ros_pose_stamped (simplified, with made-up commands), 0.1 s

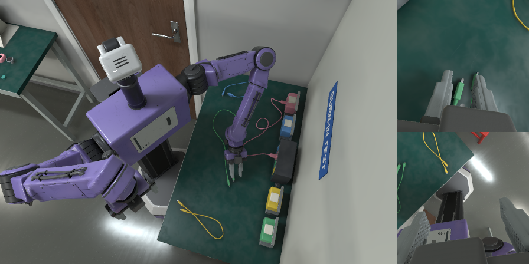R 377 -194 630, 0 0 -100, 0 -100 0, 94. L 394 199 73, 52 -41 -75, -51 -85 11, 28. Base. Camera 625 -149 1381, -35 25 -90, 65 76 -5
right_pose: {position: {x: 0.3765, y: -0.1944, z: 0.6295}, orientation: {x: -1.000, y: -0.001, z: -0.001, w: 0.000}}
right_gripper: {position: 0.0940}
left_pose: {position: {x: 0.3941, y: 0.1990, z: 0.0726}, orientation: {x: 0.907, y: -0.230, z: 0.322, w: 0.142}}
left_gripper: {position: 0.0280}
base: {forward: 0.0000, left: 0.0000, turn_left: 0.000}

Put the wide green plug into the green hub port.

right_pose: {position: {x: 0.3768, y: -0.1945, z: 0.6295}, orientation: {x: -1.000, y: -0.001, z: -0.001, w: 0.001}}
left_pose: {position: {x: 0.3720, y: 0.2068, z: 0.0607}, orientation: {x: 0.905, y: -0.312, z: 0.270, w: 0.098}}
base: {forward: 0.0003, left: 0.0000, turn_left: 0.000}
